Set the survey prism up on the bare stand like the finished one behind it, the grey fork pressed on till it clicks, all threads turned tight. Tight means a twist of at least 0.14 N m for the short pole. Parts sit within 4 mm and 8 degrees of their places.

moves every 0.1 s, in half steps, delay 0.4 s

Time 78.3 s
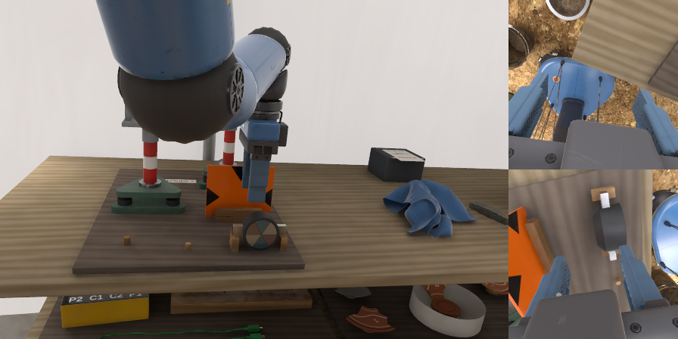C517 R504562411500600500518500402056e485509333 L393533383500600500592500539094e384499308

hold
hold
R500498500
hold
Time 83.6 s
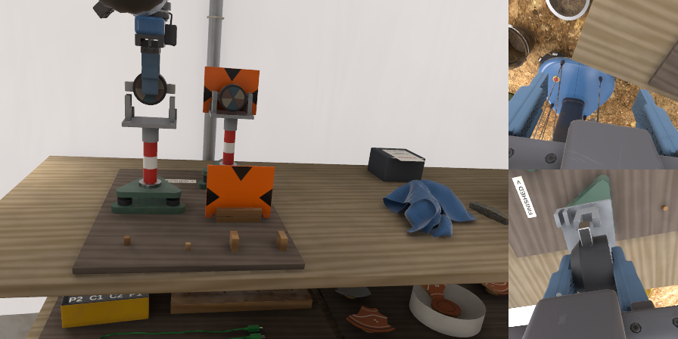C517 R451526444500600500519500402040e464482367 L393533383500600500592500539094e384499308

hold
R500500500
R500512500
R500522500500500500514
R500518500
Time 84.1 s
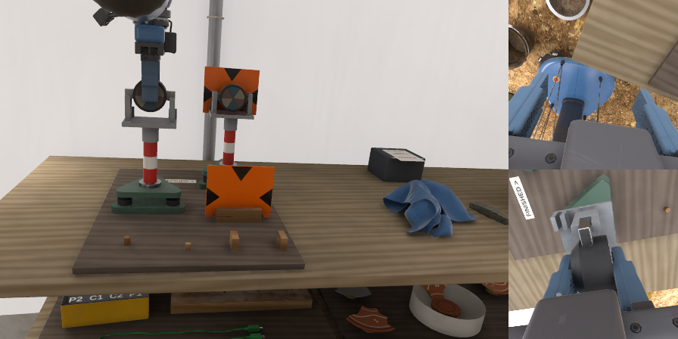C517 R451529444500600500519500402040e464483366 L393533383500600500592500539094e384499308

R500508500
hold
hold
hold
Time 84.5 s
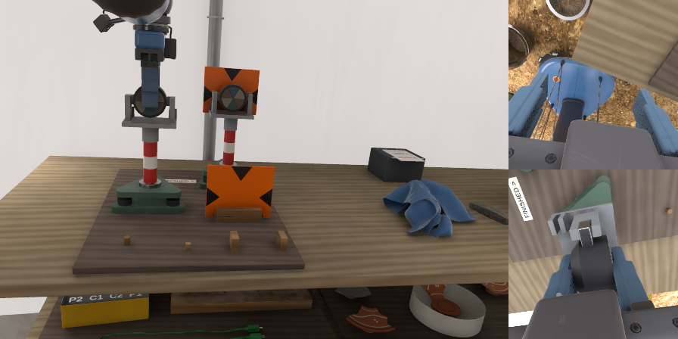C517 R451532444500600500519499402041e464483366 L393533383500600500592500539094e384499308

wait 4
R501498496
hold
hold
hold
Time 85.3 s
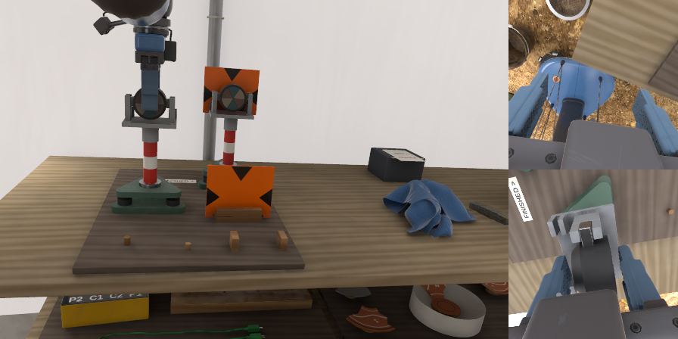C517 R451533444500600500519500402054e464483366 L393533383500600500592500539094e384499308

R523490506
R549480510
R570474512
R582478509500500500466
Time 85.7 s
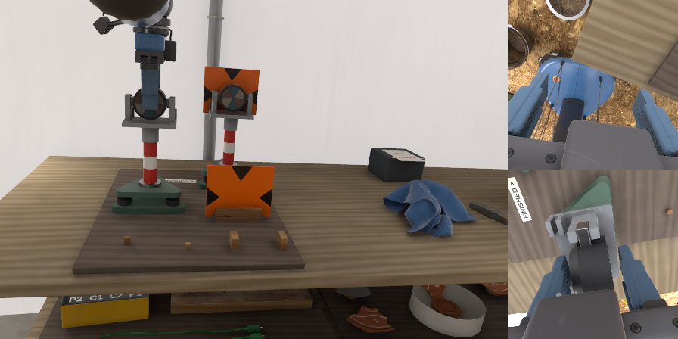C517 R451532444500600500519500402054e464484366 L393533383500600500592500539094e384499308

R585502498
R579530485
R567552472
R557562466500500500500
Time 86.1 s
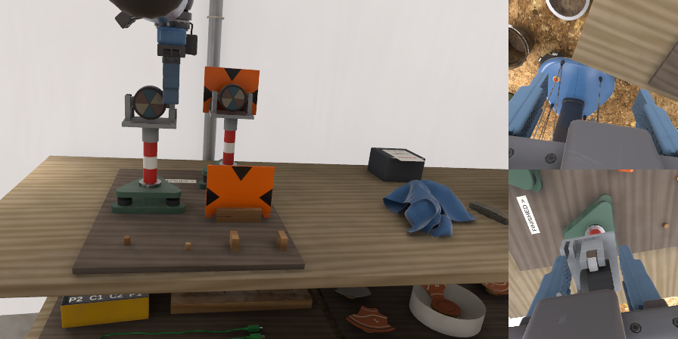C517 R462528446500600500519500402054e469483367 L393533383500600500592500539094e384499308

R552568464
R548568465
R543560468
R536546475
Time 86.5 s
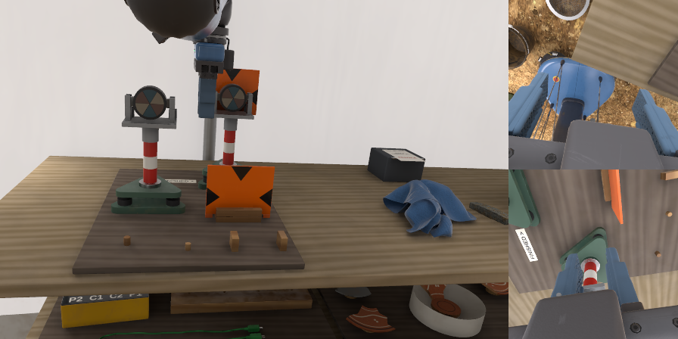C517 R479536442500600500519500402021e477487364 L393533383500600500592500539094e384499308

R519526486
R505508496
hold
hold
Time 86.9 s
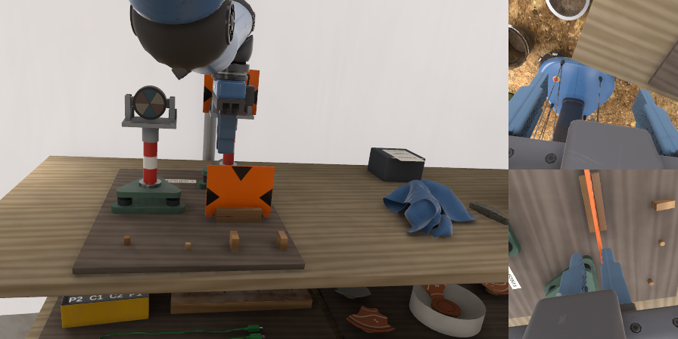C517 R489550435500600500519500402020e481495356 L393533383500600500592500539094e384499308

hold
hold
R511512501501502502500
R524524503
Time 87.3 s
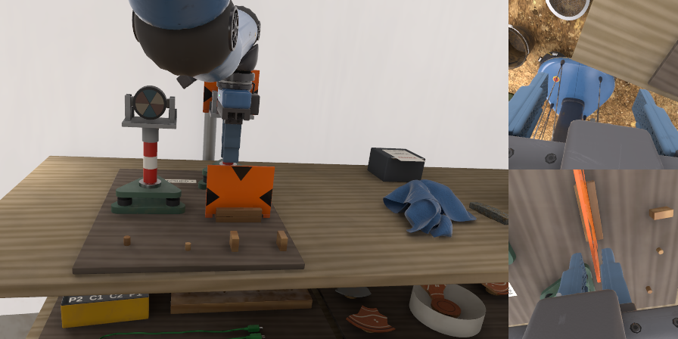C517 R491552434500600500519500402020e482496354 L393533383500600500592500539094e384499308

R528530504
R528532504502500499480
R518526503
R504518501
R500508500
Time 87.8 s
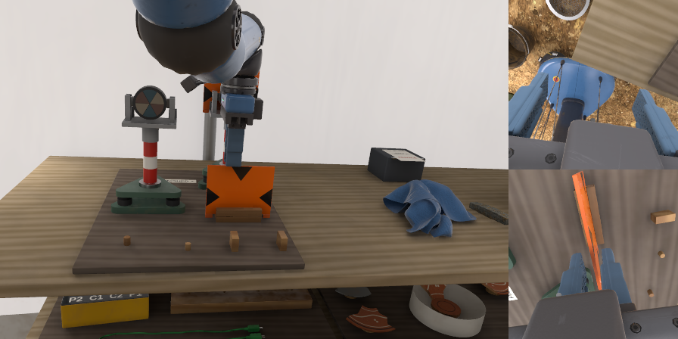C517 R493555434499600500518500402020e484496355 L393533383500600500592500539094e384499308

hold
hold
hold
hold
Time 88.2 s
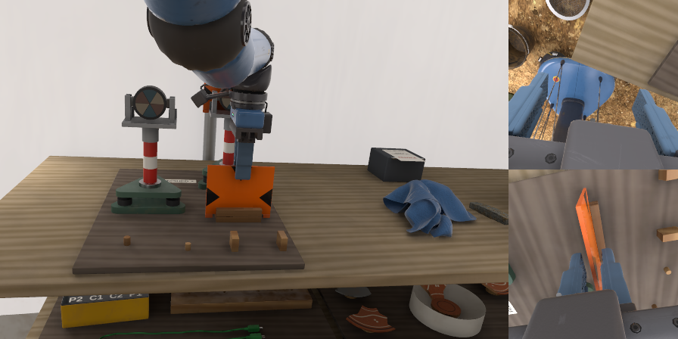C517 R497561435499600500518501402019e485495356 L393533383500600500592500539094e384499308

hold
R499486498
R499474498
R500468500
R499462502
R488442514
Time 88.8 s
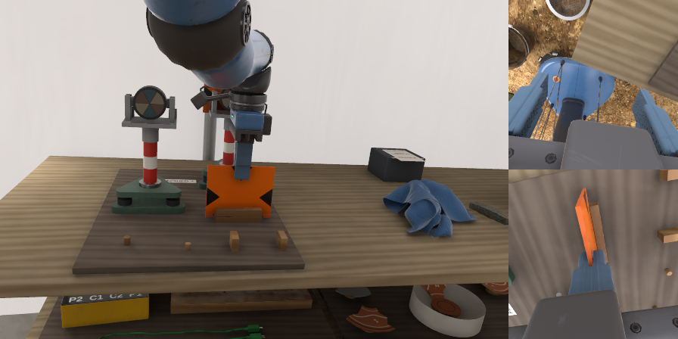C517 R497561435499600501518501402003e485495356 L393533383500600500592500539094e384499308

R477422528
R475414541
R474414547
R473414550
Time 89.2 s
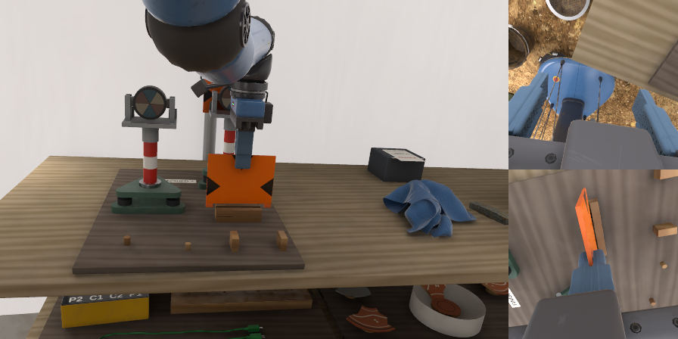C517 R497555435500600501518501402003e485495355 L393533383500600500592500539094e384499308

R473412550
R475414549
R473416548
R455424537
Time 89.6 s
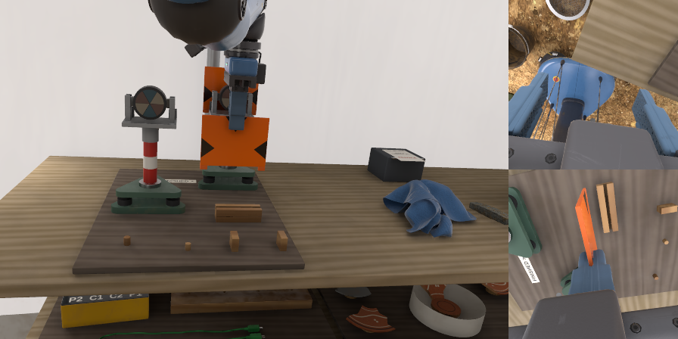C517 R492537443500600500518501402003e484487364 L393533383500600500592500539094e384499308

R436438523
R417464502
R404488485
R399500478
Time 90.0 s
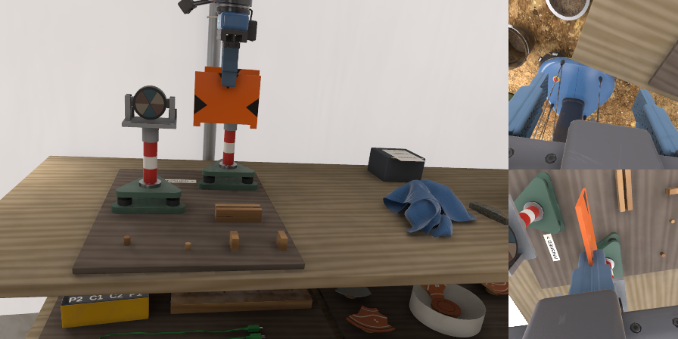C517 R486518454499600500518500402003e481472375 L393533383500600500592500539094e384499308

R403500477
R421508480
R444514486
R471510492
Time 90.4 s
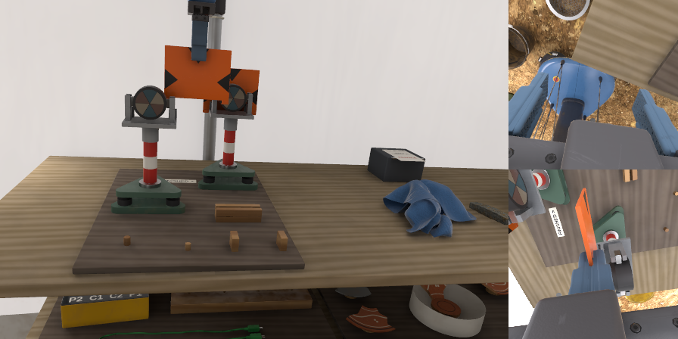C517 R468510456500600501518501402003e472468377 L393533383500600500592500539094e384499308

hold
hold
hold
R502500499498500501500
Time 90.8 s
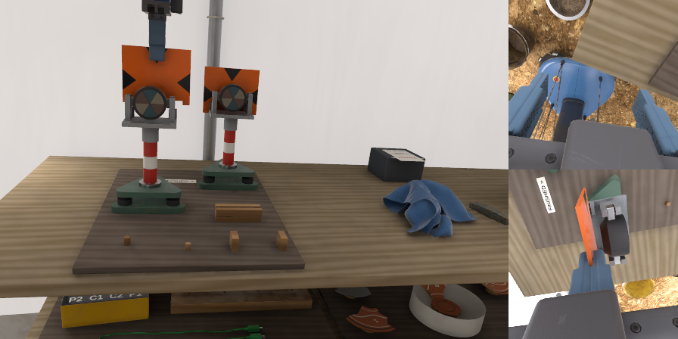C517 R450511452500600501518501402003e463471375 L393533383500600500592500539094e384499308

R502506499498498501500
R500518500
R499526498
R499518498
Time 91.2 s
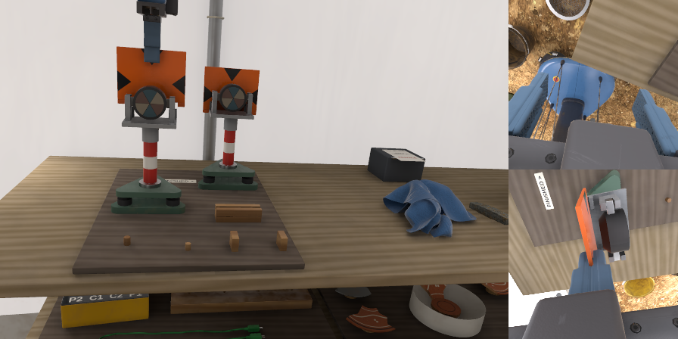C517 R449512451499600501518501402003e463471374 L393533383500600500592500539094e384499308

R502506499
hold
hold
hold
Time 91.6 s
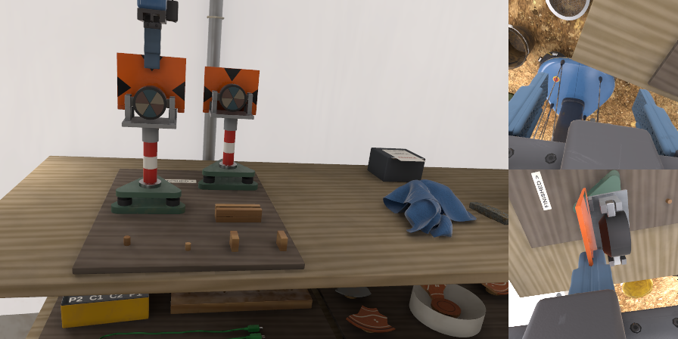C517 R449515451499600500519500402003e463472374 L393533383500600500592500539094e384499308

R500500500
R500510500
R499518498
R499514498
hold
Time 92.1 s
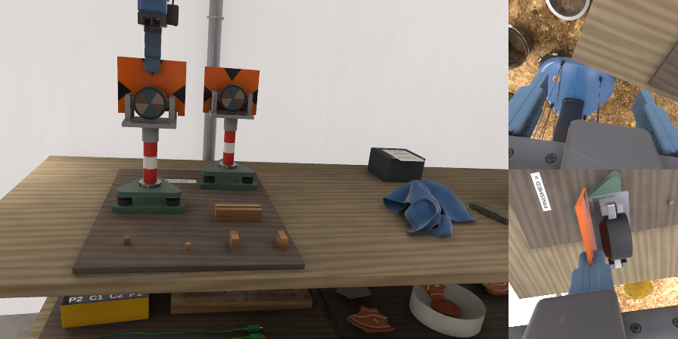C517 R450516451499600500519500402003e463472374 L393533383500600500592500539094e384499308

hold
hold
hold
R500502500500500500517
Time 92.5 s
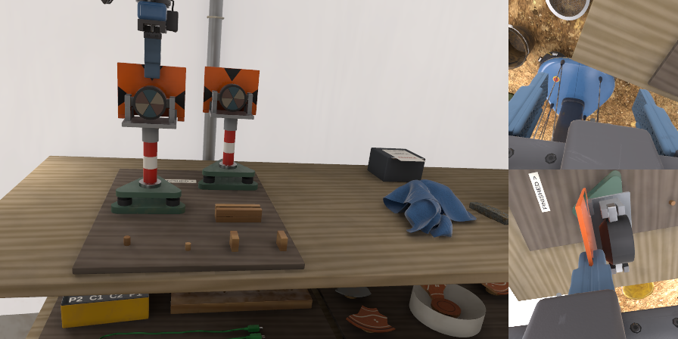C517 R449519451499600500519500402003e463473374 L393533383500600500592500539094e384499308

R500504500
hold
hold
hold
hold
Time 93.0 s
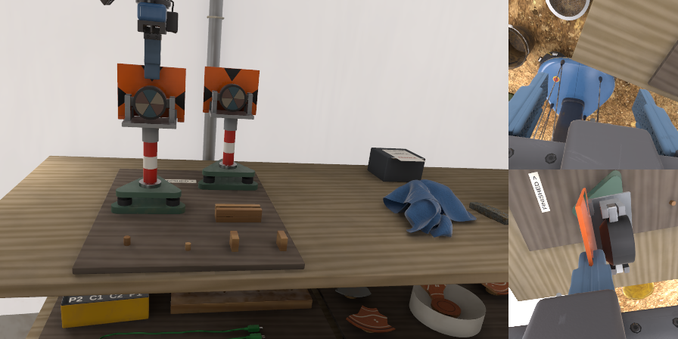C517 R449520451499600500519500402003e463473374 L393533383500600500592500539094e384499308

hold
hold
R500478500
R501454496500500500540
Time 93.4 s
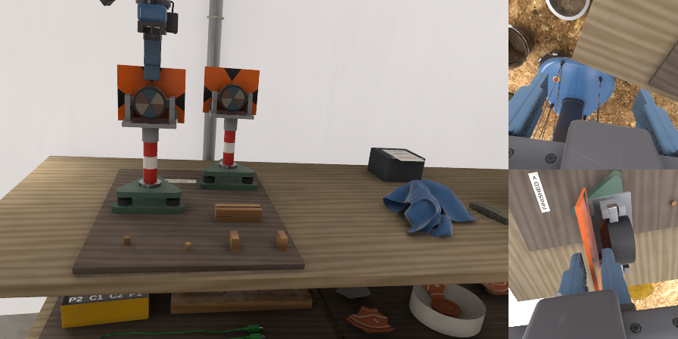C517 R449520451499600500519500402020e463473374 L393533383500600500592500539094e384499308

R504448480509500502500
R508454462515500502500
R509470453520500503500
R508486456522500504500
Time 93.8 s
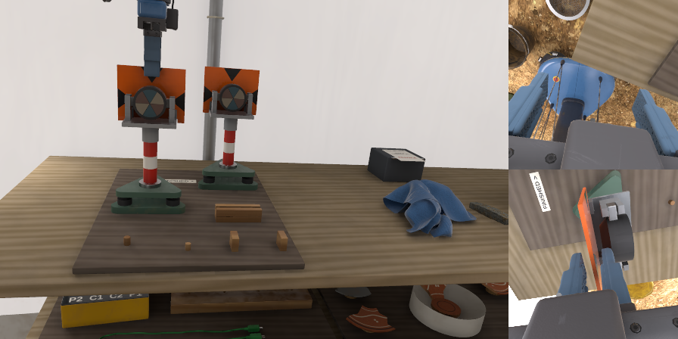C517 R449517452499600500519500402020e463472374 L393533383500600500592500539094e384499308

R507496460522500504500
R508498462522500504500
R508498458520500504500
R509496453518500503500
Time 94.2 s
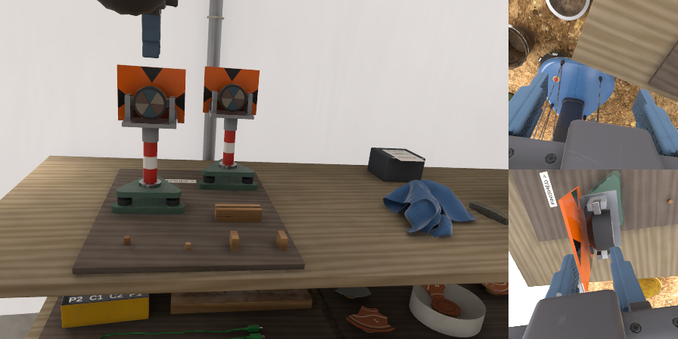C517 R451508444497599512519513403044e464482367 L393533383500600500592500539094e384499308

R507496467511500503500
R502498485
hold
hold
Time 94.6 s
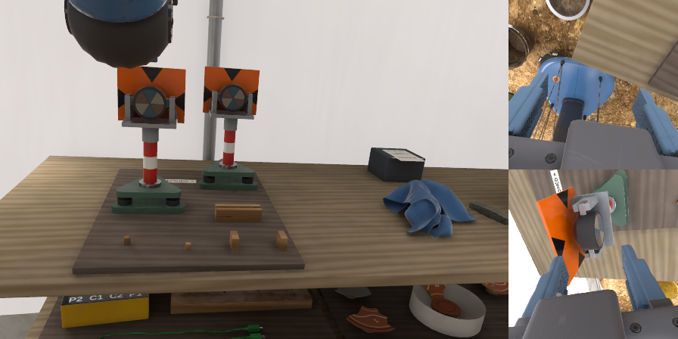C517 R453507435494596529518529406060e467496355 L393533383500600500592500539094e384499308

hold
hold
hold
hold
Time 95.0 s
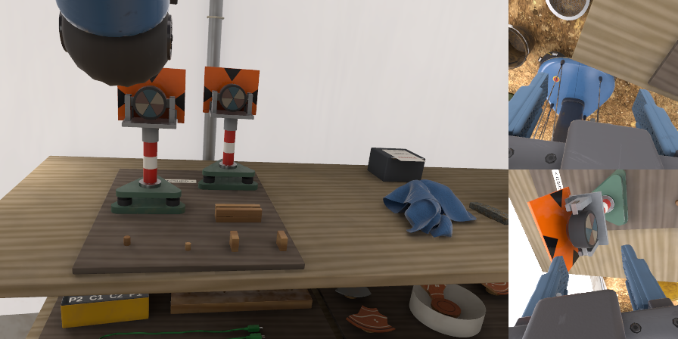C517 R453507431493594532518533407060e468500350 L393533383500600500592500539094e384499308

hold
hold
hold
hold
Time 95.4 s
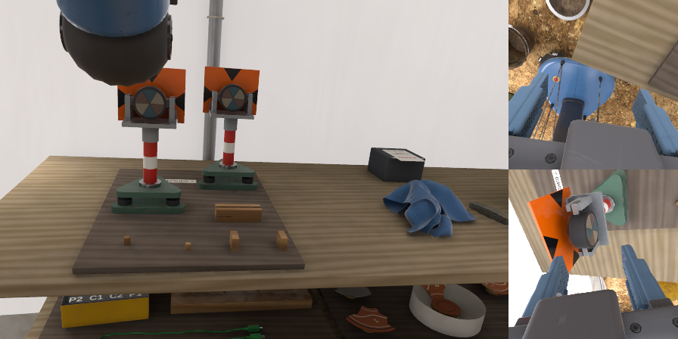C517 R453507432493595532518533407060e468499350 L393533383500600500592500539094e384499308

hold
hold
hold
hold
hold
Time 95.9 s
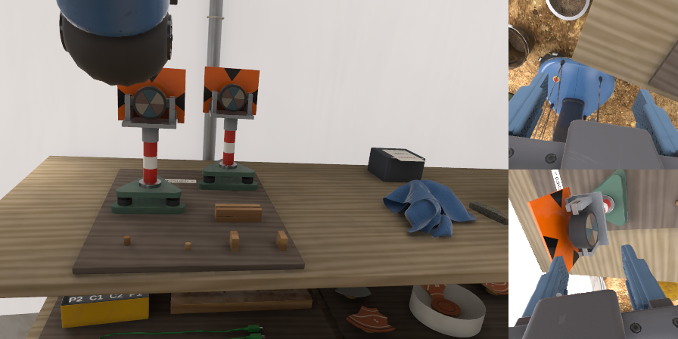C517 R453507432493595532518532407060e468499350 L393533383500600500592500539094e384499308

hold
hold
hold
hold
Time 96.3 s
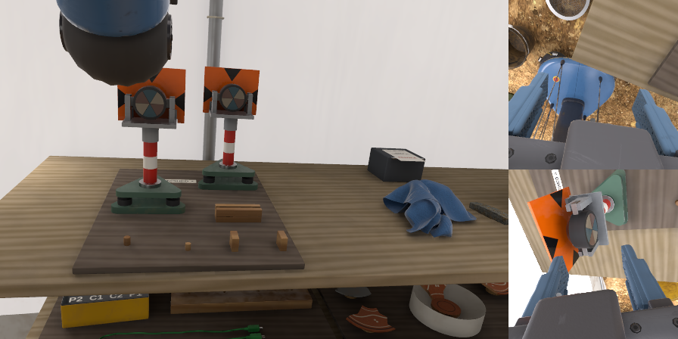C517 R453507432493595532518533407060e468499350 L393533383500600500592500539094e384499308

hold
hold
hold
hold
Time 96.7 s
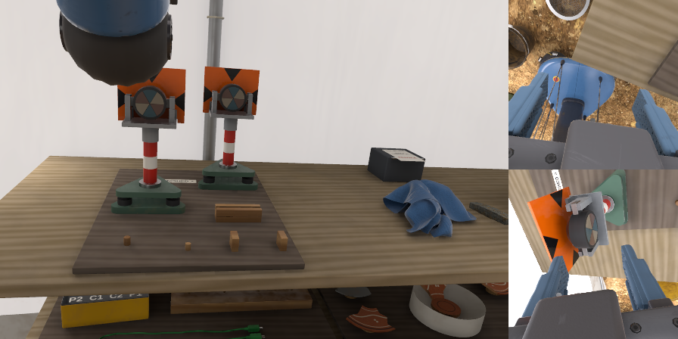C517 R453507432493595532518533407060e468499350 L393533383500600500592500539094e384499308

done
